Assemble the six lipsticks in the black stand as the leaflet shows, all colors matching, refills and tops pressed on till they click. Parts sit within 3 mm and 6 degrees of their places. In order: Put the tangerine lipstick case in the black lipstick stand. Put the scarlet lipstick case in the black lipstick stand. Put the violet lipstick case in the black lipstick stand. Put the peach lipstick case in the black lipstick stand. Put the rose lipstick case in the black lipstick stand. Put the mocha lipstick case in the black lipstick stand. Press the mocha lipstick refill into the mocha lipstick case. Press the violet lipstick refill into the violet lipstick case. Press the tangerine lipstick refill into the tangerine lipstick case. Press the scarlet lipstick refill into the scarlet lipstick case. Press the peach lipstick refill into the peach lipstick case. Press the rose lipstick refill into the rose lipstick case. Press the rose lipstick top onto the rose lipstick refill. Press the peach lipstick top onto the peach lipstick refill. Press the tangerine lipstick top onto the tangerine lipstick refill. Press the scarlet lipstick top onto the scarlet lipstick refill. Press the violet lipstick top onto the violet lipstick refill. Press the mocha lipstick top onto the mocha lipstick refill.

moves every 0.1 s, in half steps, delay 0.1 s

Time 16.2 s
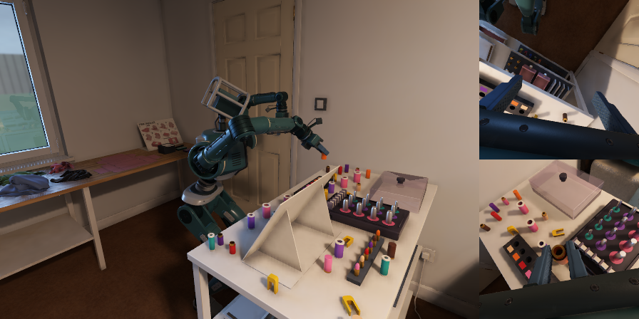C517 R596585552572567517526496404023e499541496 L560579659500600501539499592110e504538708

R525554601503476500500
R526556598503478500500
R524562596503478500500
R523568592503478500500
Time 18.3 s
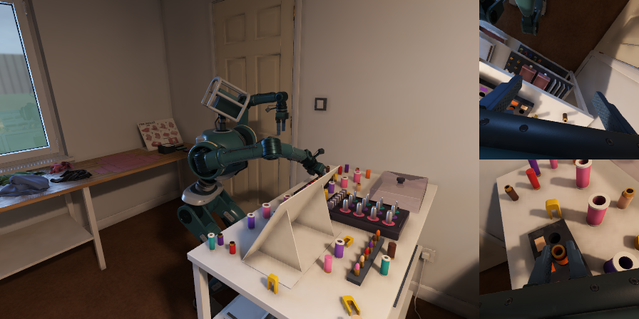C517 R610630596560567544559500419023e528568521 L560579659500600500539500592110e504538708

hold
R499504498
R499508498
R500510500
R500510500
R500510500
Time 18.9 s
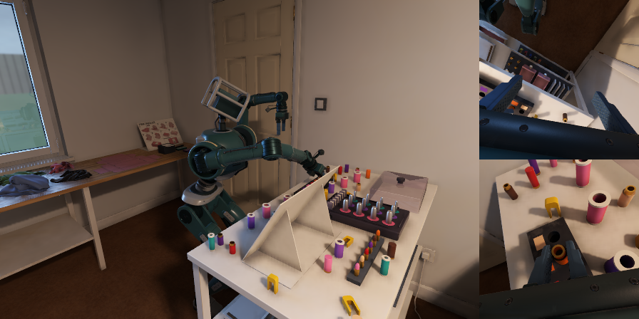C517 R610632596560567544559500419023e528569521 L560579659500600501539499592110e504538708

R500510500
R500512500
R500510500
R500508500
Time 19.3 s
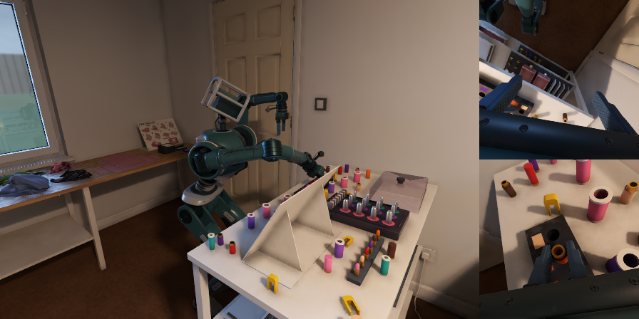C517 R610634596560567544559500419023e529570522 L560579659500600501539499592110e504538708

R500508500
R500510500
R500508500
hold
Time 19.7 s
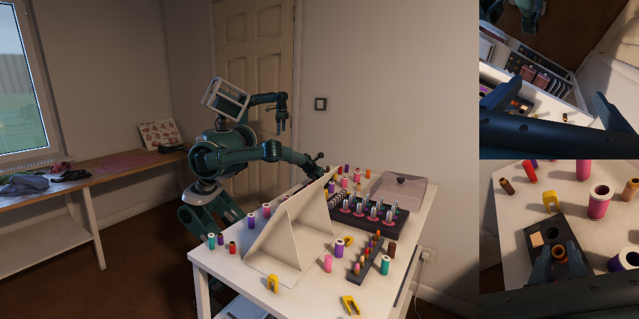C517 R610636596560567544559500419023e529571522 L560579659500600501539499592110e504538708

hold
R500500500500500500510
hold
hold
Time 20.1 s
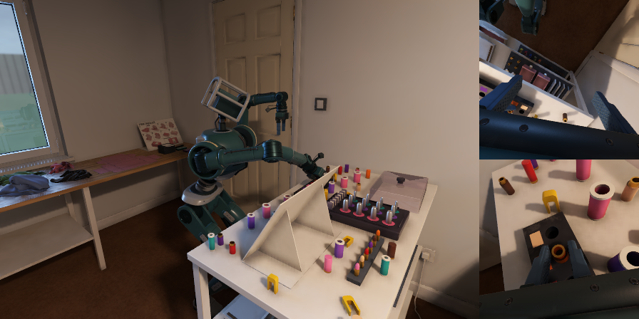C517 R610636596560567544559500419032e529571522 L560579659500600501539499592110e504538708

hold
R499492498
R499478498
R496462493
R486456480500500503500
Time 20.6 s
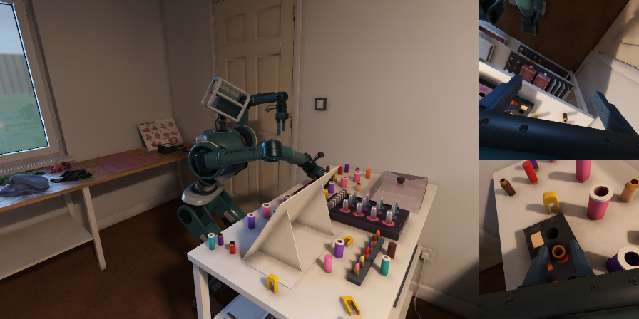C517 R610634596561567544559500419033e529570521 L560579659500600501539499592110e504538708

R470460457499502508500e476460458
R452468431500506513500e464458437
R439478413500506516500e454464421
R434486407500506516500
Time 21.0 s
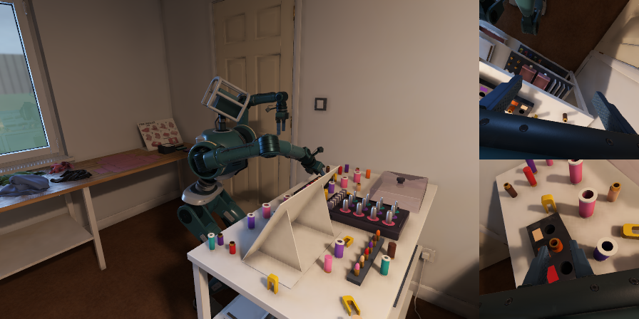C517 R605627590559569543558502418033e524563513 L560579659500600500539500592110e504537708

R431488406500506516500
R431492406500506516500
R430494405500506516500
R429494406500508516500
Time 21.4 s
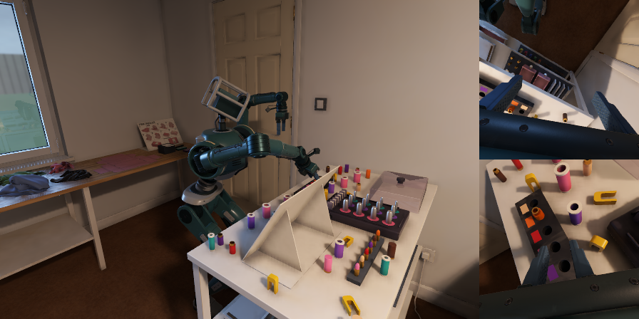C517 R589623568552575540552509415033e511558495 L560579659500600500539500592110e504537708

R427494407499508514500e420494434
R427494407500508513500e414498439
R427494407500508513500e408504441
R427494407499510511500
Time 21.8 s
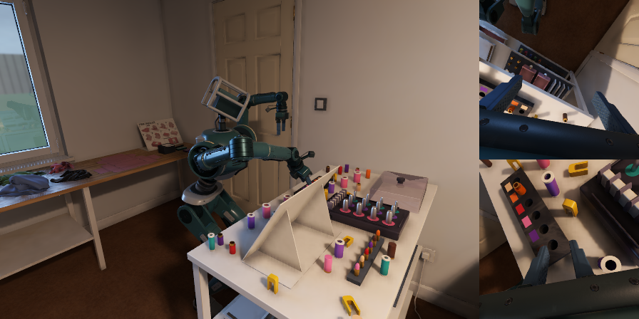C517 R576621551548579538547513413033e494557481 L560579659500600500539500592110e504538708

R425496409498510510500
R424498410498512510500
R424496410498512510500
R421496410496512508500
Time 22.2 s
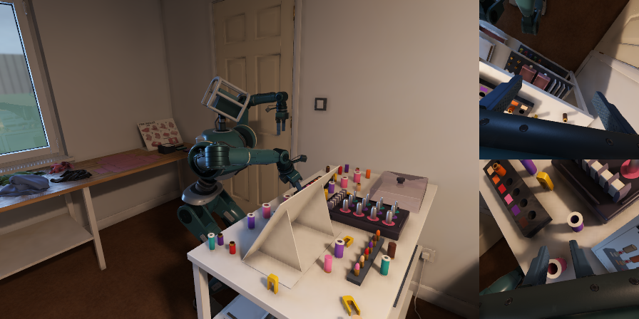C517 R558620530545583534539516409033e473561470 L560579659500600500539500592110e504537708

R421500410496512508500e390538482
R419502411496514508500e392544490
R419502411495514509500
R419502411495516509500
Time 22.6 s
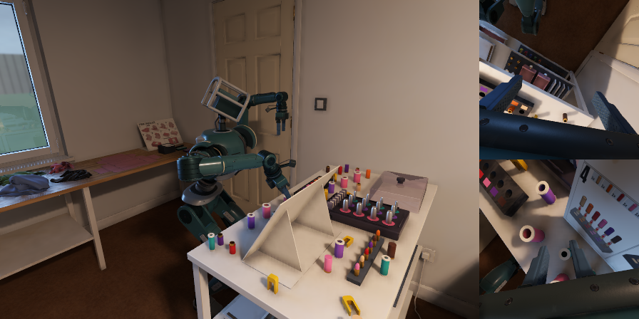C517 R542619512543586528529516406033e450570466 L560579659500600500539500592110e504538708

R419504411495516509500
R418506412493516511500
R417508411492516509500
R417508411491518508500
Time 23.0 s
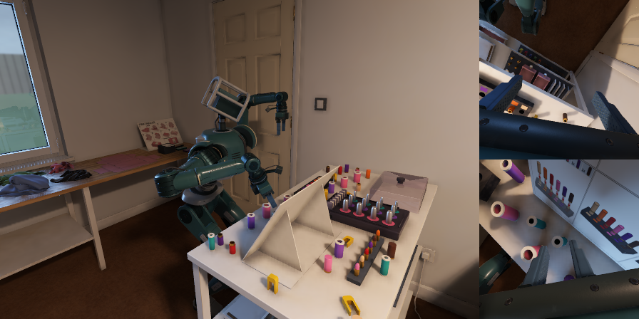C517 R524620494541589521518515403033e430584468 L560579659500600500539500592110e504537708

R416510413491520508500e438572535
R416512413491522508500e448568537
R415516412489522506500e452564542
R415518412489522506500e457552543
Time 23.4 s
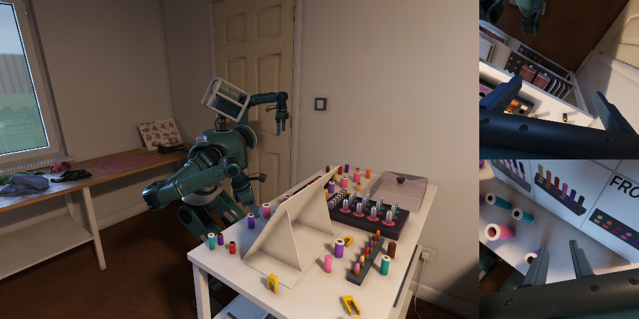C517 R507622476539591510504509401033e417599475 L560579659500600500539500592110e504538708

R419522416489520506500e463544540
R425528424491520505500
R441536440493516504500
R465542464495510504500
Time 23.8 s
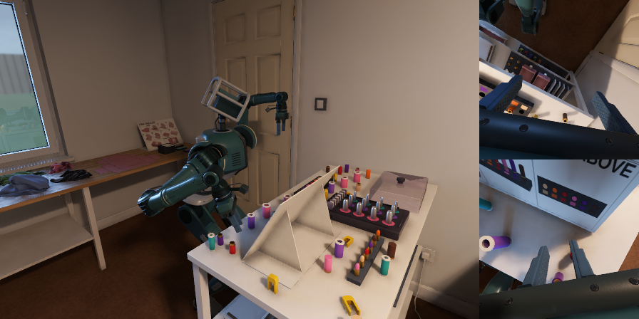C517 R490626460537593499489503401033e408609484 L560579659500600500539500592110e504538708

R485536484497504503500
hold
R499504498
hold
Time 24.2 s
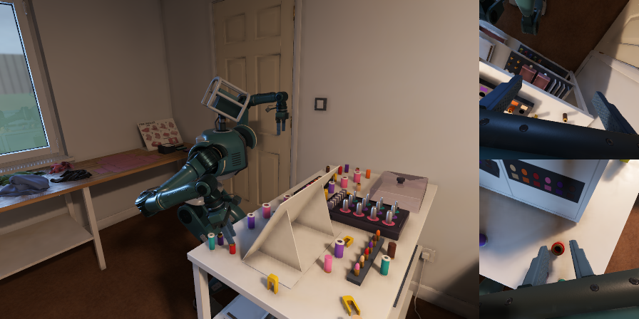C517 R486633455536593495485501401033e405611488 L560579659500600500539500592110e504538708

hold
R501506504e500506503
R502512509e499510506
R502514506
R501512502
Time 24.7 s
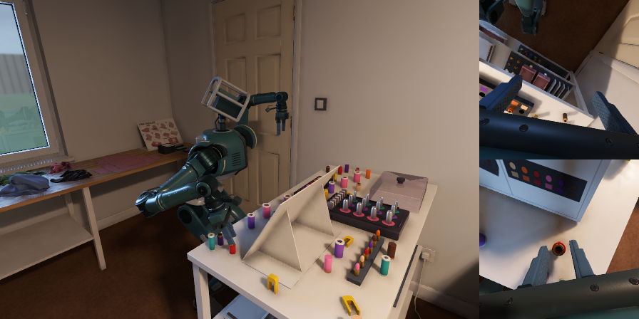C517 R486634456535593495485500401033e405612489 L560579659500600501539499592110e504537708

R500518500
R500524500
R500524500
R500522500
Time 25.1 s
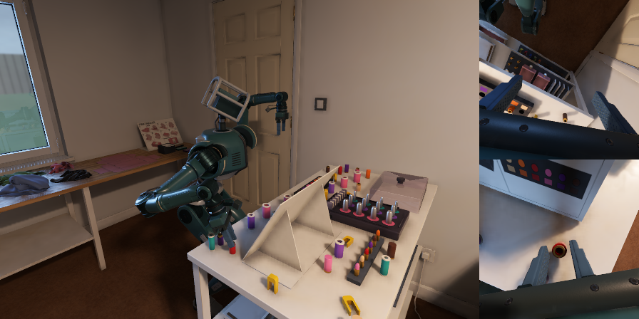C517 R486637456536593495485500401033e404612490 L560579659500600501539499592110e504537708

R500516500
R500510500e503510503
R500504500e501508502
R500502500
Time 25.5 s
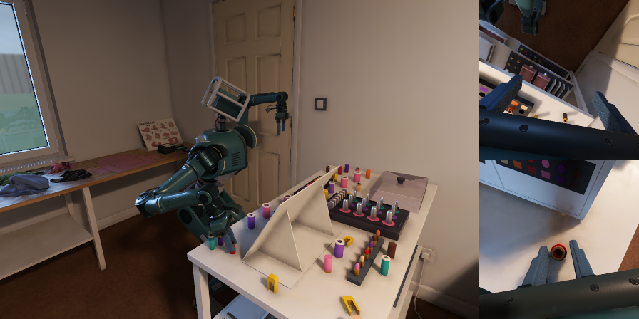C517 R486642456535593495485500401033e403613491 L560579659500600500539500592110e504537708

hold
hold
R500500500500500500480
hold
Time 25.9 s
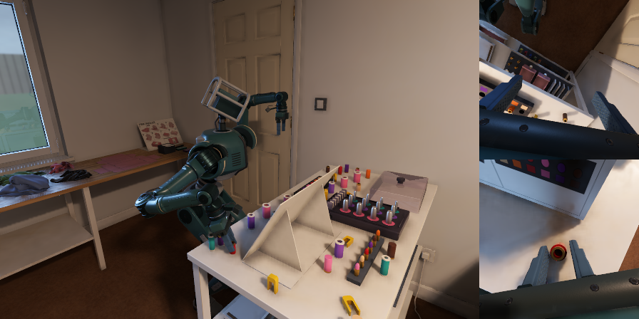C517 R486642456536593495485500401033e403614491 L560579659500600501539499592110e504538708

hold
hold
R503488503498500501500
R508466509500500503500
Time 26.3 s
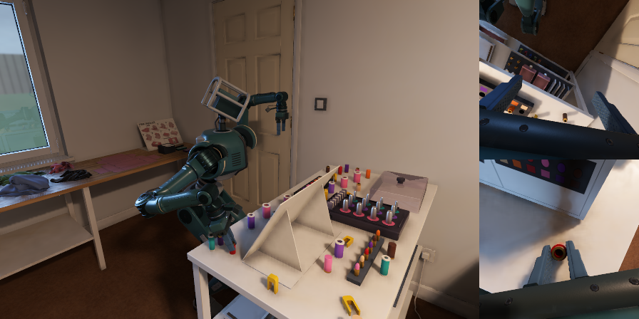C517 R486642456535593495485500401023e403614491 L560579659500600501539499592110e504538708

R525450524499496506500
R547444542499494511500e539458447
R564448559499492514500e558444435
R570454567497490515500
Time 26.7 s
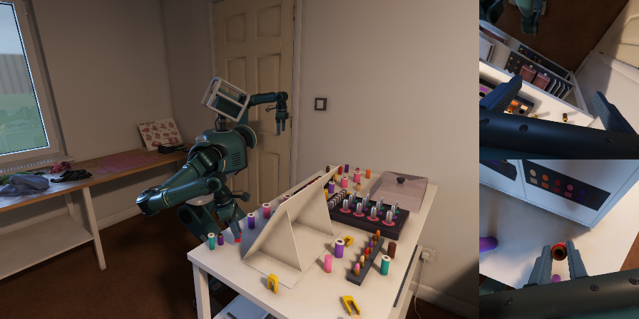C517 R493631462530595495488498401023e408608484 L560579659500600501539499592110e504538708

R573462570497490513500
R575468573497490513500
R575472576498490510500
R576476577497490505500
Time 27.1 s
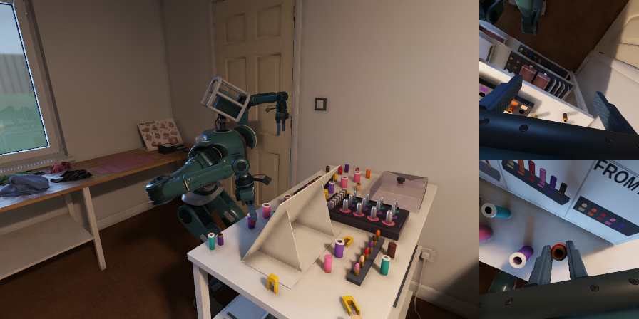C517 R508624477521598494495495400023e423591471 L560579659500600501539499592110e504538708

R577480579497490503500e596412478
R576484580497490503500e599412489
R576486580497490500500e602418502
R577490582497490497500
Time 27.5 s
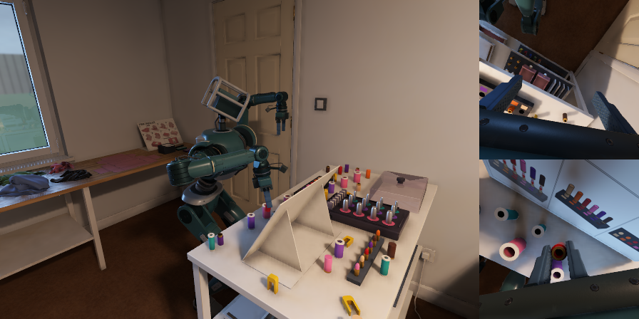C517 R524619493518598492503492400023e444572466 L560579659500600501539499592110e504537708

R577496582498490494500
R577498582499490493500
R578502583499490493500e602458533
R580504585499490493500e601462542
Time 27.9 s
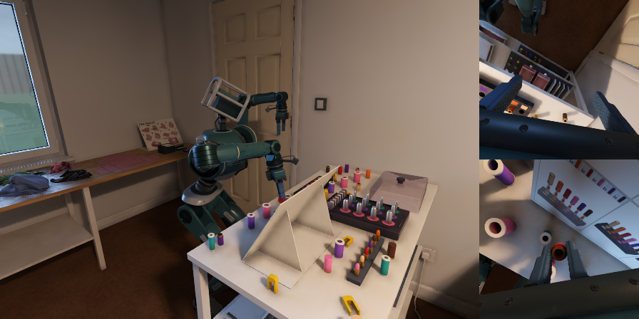C517 R540619511521597492509490401023e467559470 L560579659500600501539499592110e504538708

R577506585502492493500e596474545
R575506583504492492500e590486548
R575506583504490492500e587494550
R577506585502488493500e584498555
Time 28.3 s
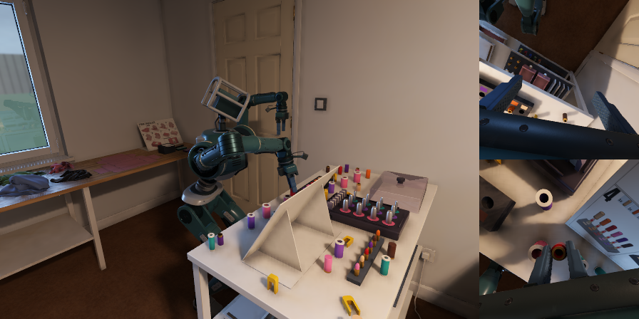C517 R556620528525596493515489402023e488553479 L560579659500600501539499592110e504538708

R576506587505490493500e579502559
R574506587505490493500e573506561
R572504588506490495500e569510562
R572504588506490495500e564514566
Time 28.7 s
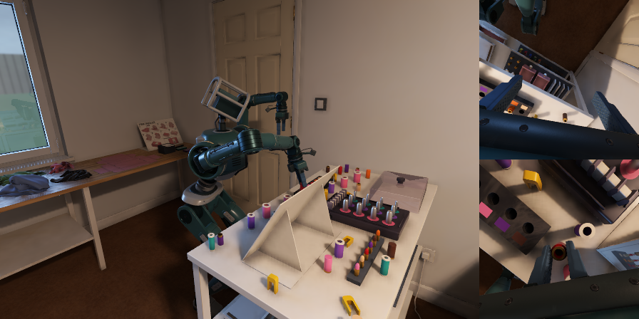C517 R571622546529596498522491403023e505553492 L560579659500600501539499592110e504538708

R572504588508490494500
R572504588508490494500
R571504590508490494500
R569506591506490495500
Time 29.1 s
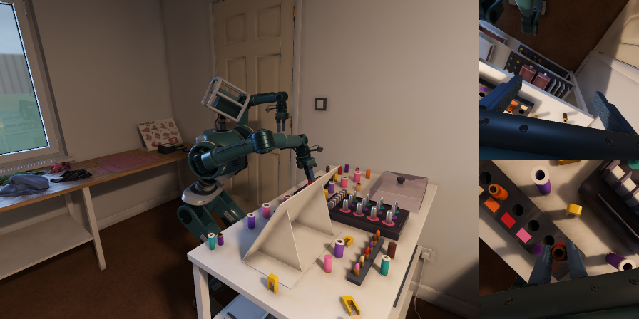C517 R586623565531595505528495404023e518557507 L560579659500600501539499592110e504538708

R568510587506490495500
R563514580507492496500
R549522560507494496500
R531532534505496496500
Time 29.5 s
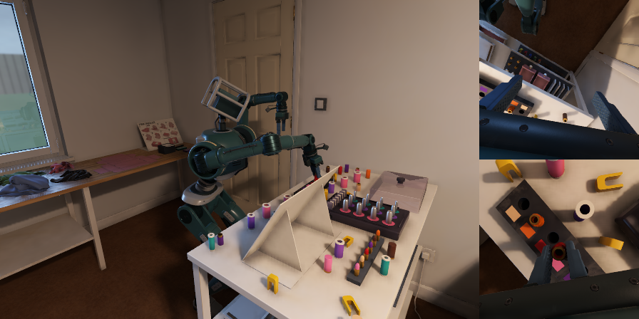C517 R599626583532594511534499406023e528564524 L560579659500600501539499592110e504538708

R516528510
R507514499
R503502497
hold
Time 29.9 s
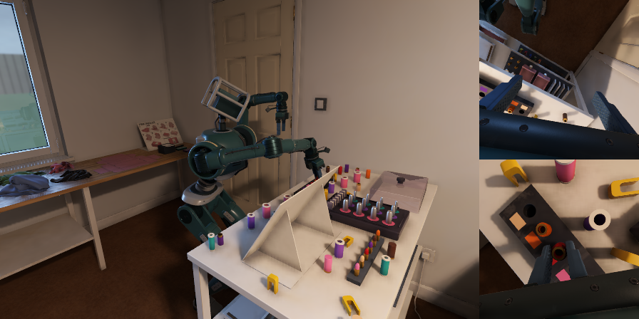C517 R602631586533593513536500407023e530569529 L560579659500600501539499592110e504538708

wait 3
R502498499
hold
hold
R500500500
hold
hold
R497504500
R496506501
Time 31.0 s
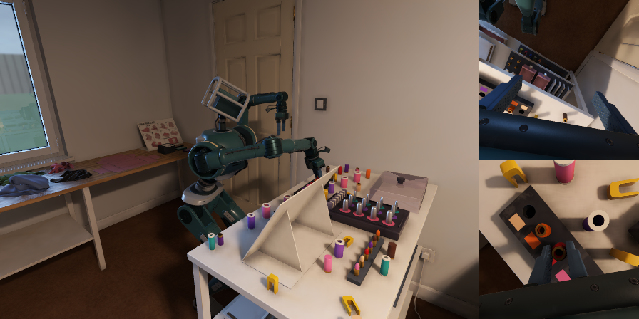C517 R602631586533593512536500407023e530569529 L560579659500600500539500592110e504538708

R496508501
R498510501
R500512500
R501512502
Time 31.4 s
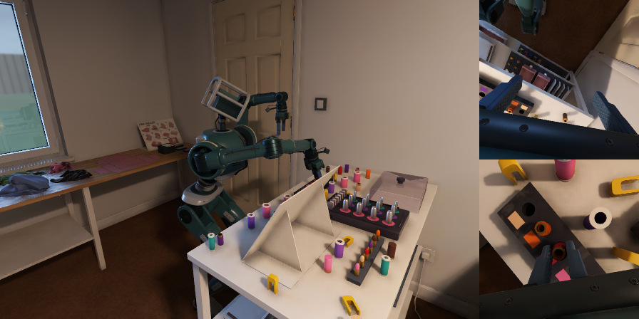C517 R601632586533593512535500407023e530570528 L560579659500600500539500592110e504538708

R500512500
R500512500
R500512500
R500510500
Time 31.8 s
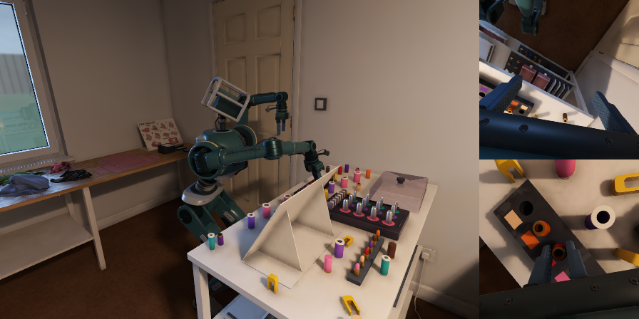C517 R601635586533593512536500407023e530571528 L560579659500600501539499592110e504538708

R500510500
R500510500
hold
R500502500
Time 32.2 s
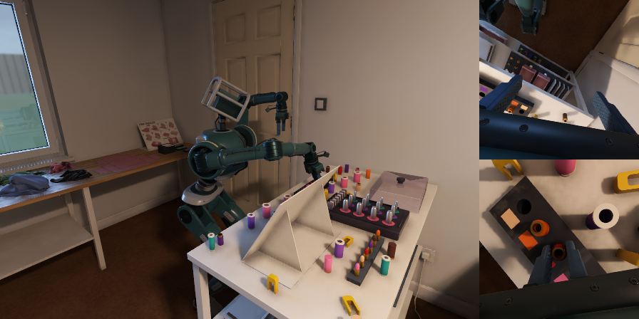C517 R601637586533593512536500407023e531572529 L560579659500600501539499592110e504538708

hold
hold
R500502500500500500510
hold
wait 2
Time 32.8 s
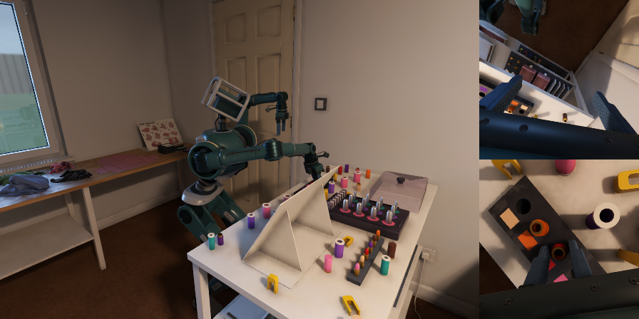C517 R601637586534593512536500407033e531572528 L560579659500600501539499592110e504538708

R500490500
R500476500
R494460492501498502500
R485452481
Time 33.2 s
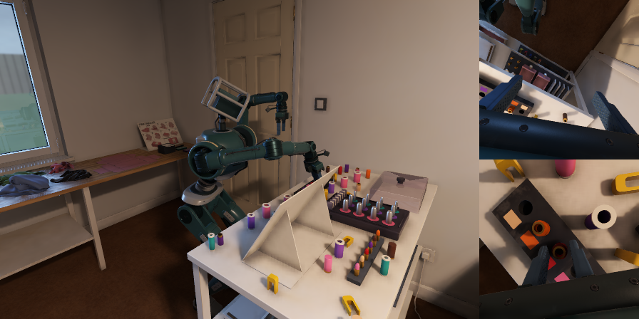C517 R601634586533593513536500407033e530571528 L560579659500600500539500592110e504538708

R467456460504496505500
R447466438506494508500e467470416
R433476421509492508500e457478396
R426484416509492508500e447486394
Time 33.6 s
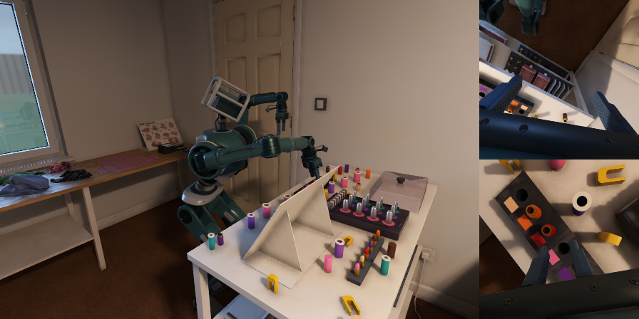C517 R593626577530594517539504408033e526565517 L560579659500600500539500592110e504538708

R424490413508492509500
R422490414508494509500
R420492415506494508500
R420494415505494506500
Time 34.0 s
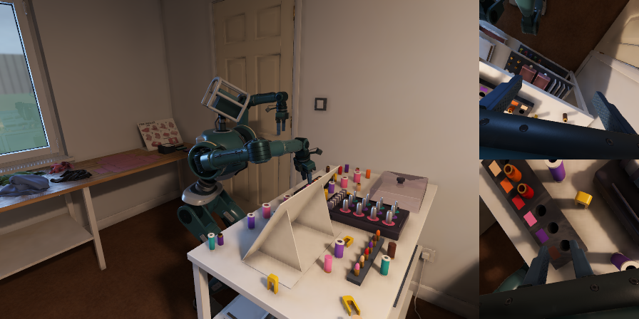C517 R577623559524594524543512410033e514563495 L560579659500600500539500592110e504538708

R419496416505494506500
R420496418505494503500
R419496419504496502500e403514435
R417498418504496502500e398514444
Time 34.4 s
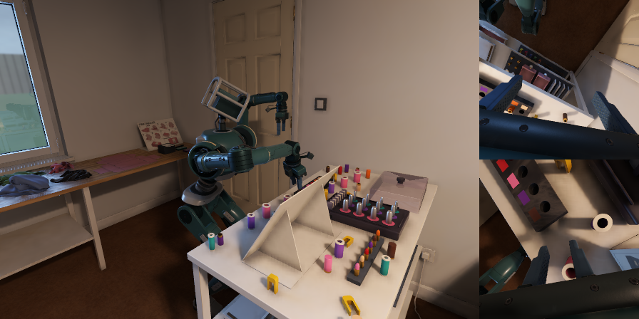C517 R560622542521593529546516413033e496566478 L560579659500600500539500592110e504538708

R419502416e389518449
R419504416501498502500
R419504416
R419506416502500499500
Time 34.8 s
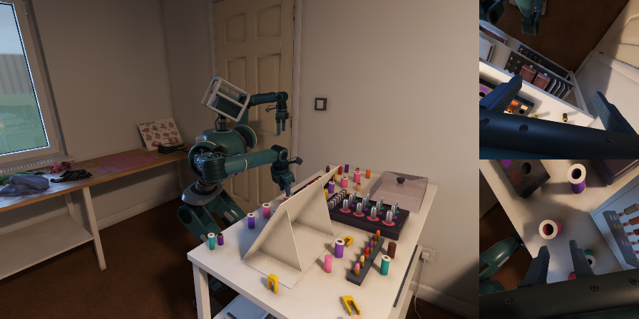C517 R543622525520593531547518414033e473570467 L560579659500600500539500592110e504538708

R420508415
R419508416500500500500
R417510418497502500500
R417510421496502501500
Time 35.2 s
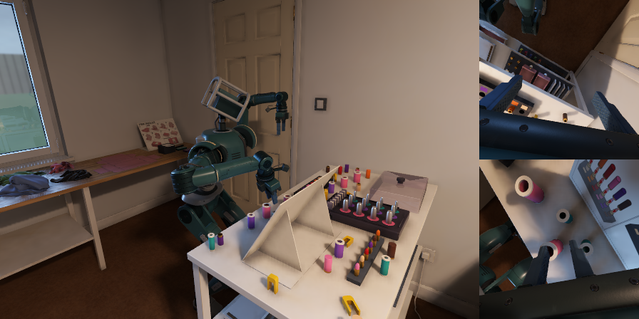C517 R526623508522592531547518414033e447578465 L560579659500600500539500592110e504538708

R414510420494504502500
R411508423491504502500
R408508425488504502500e406544543
R407508427487506503500e414546547
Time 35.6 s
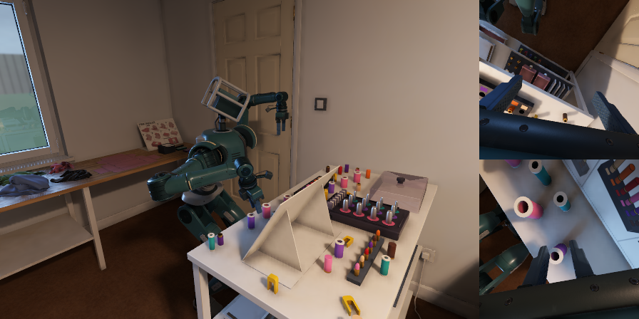C517 R507625492523594526545514412033e425587470 L560579659500600500539500592110e504538708

R405508431485506504500e421544552
R402508430484508505500e429538555
R403510435484508505500e436534557
R408518441484508505500e446530557
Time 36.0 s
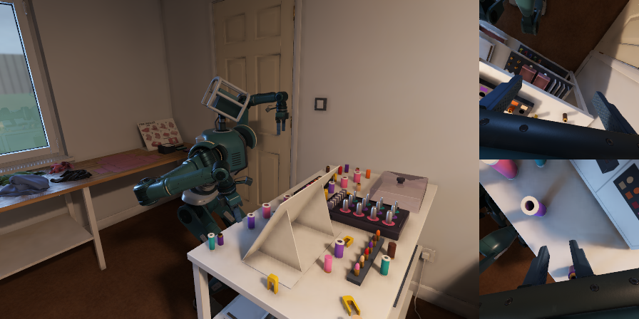C517 R487626478522596516540506409033e408596481 L560579659500600500539500592110e504537708

R426528454487506506500e455524549
R456536471493504504500
R481532487497502503500
R493516495
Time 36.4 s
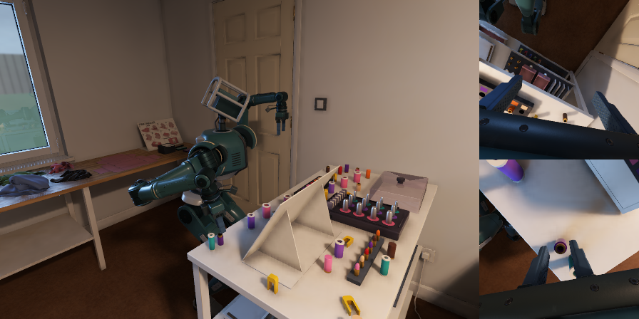C517 R474633470520598508537500407033e398601491 L560579659500600500539500592110e504538708

R499504498
hold
hold
R500514500
R498526501
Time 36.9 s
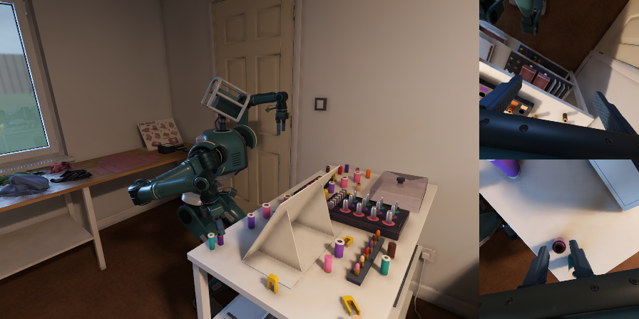C517 R474634470519598508536500407033e397601492 L560579659500600501539499592110e504538708

R498532501
R498530501
R500524500e499510506
R499516498e497506505
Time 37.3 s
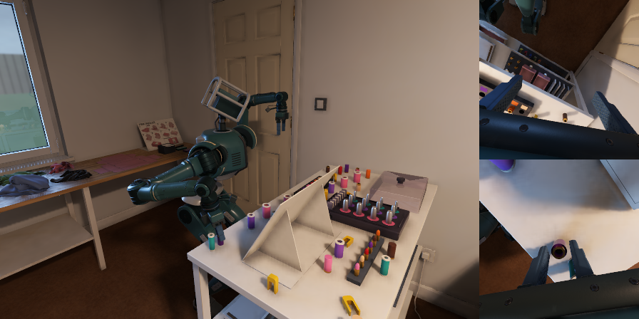C517 R474640470519598508536500407033e396601494 L560579659500600501539499592110e504538708

Re497500503
R500502500
hold
hold
hold
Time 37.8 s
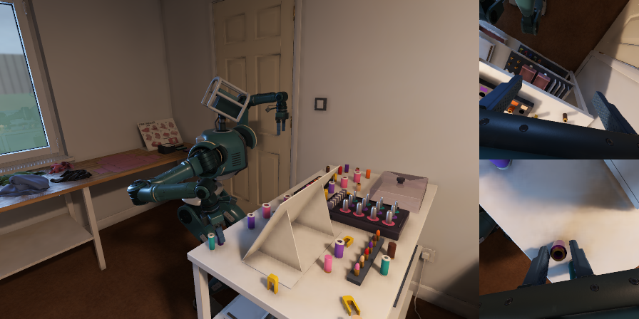C517 R474642470519598508536500407033e396602494 L560579659500600500539500592110e504538708

hold
R498502501
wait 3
R500500500500500500480
hold
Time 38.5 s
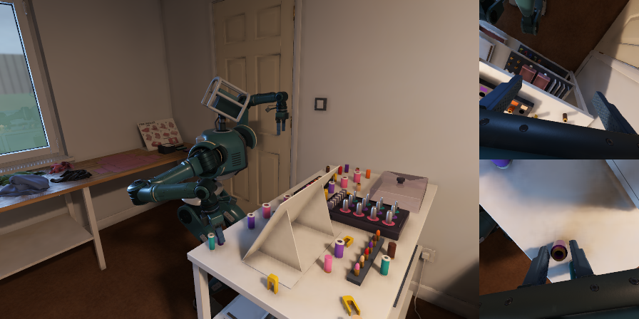C517 R474642470519598508537500407033e396602494 L560579659500600501539499592110e504538708

hold
hold
hold
hold
R504486502
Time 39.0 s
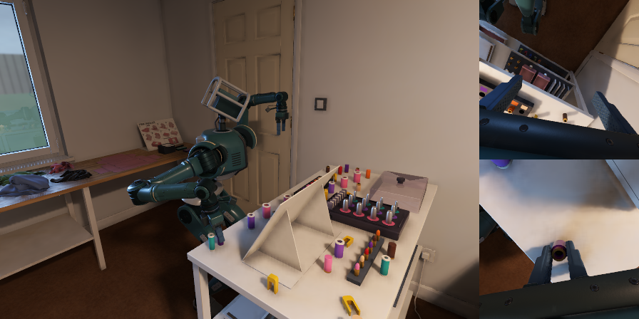C517 R474642470519598508537500407022e396602494 L560579659500600501539499592110e504538708

R512464506
R531448516503500503500
R558444530504498505500e552478440
R580446541504498507500e570470425
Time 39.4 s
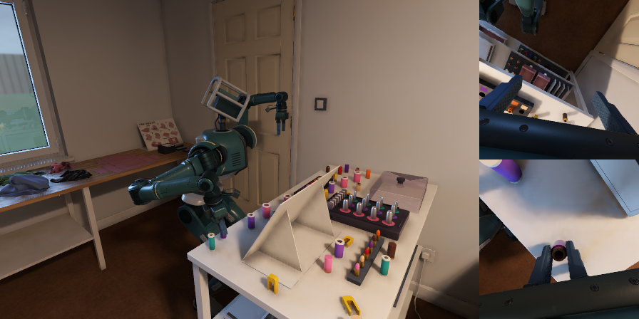C517 R478634472518598508536501407022e398600491 L560579659500600501539499592110e504538708

R589450546502498506500e585456423
R591458552502498506500e590450429
R591464555504498505500e599450438
R589466559501498504500
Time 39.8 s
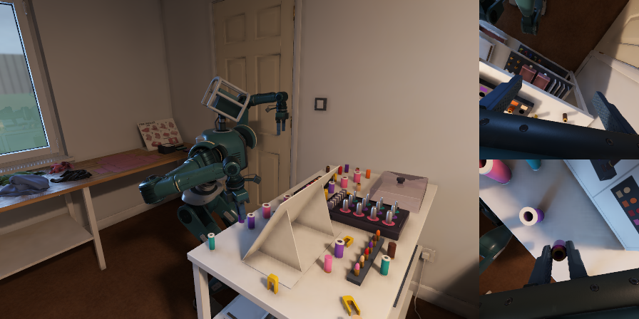C517 R497624482513599510538504408022e415591475 L560579659500600501539499592110e504537708

R587470563500498503500
R585474570498498501500
R582478572497500503500
R581482574496500501500e615446492
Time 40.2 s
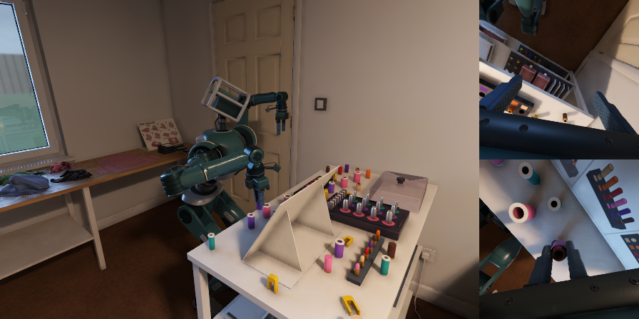C517 R515618496510599509539505408022e438580466 L560579659500600501539499592110e504538708

R580484576496500498500e613448503
R582486578496500498500e614450513
R582490578497502497500
R583492577
